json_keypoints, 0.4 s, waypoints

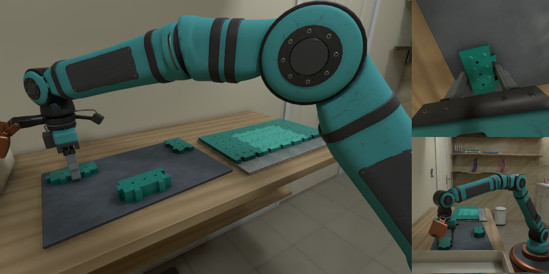R 820 510 26, 0 0 -100, -100 -1 0, 65. Camera 177 508 316, 77 -52 -36, -57 -82 -2
{"arm": {"points": [820.7, 510.5, 146.2, 862.8, 510.9, 26.1, 778.2, 509.9, 26.3]}}

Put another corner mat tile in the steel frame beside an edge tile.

{"arm": {"points": [820.6, 510.3, 148.7, 853.7, 510.6, 28.6, 787.1, 509.8, 28.7]}}
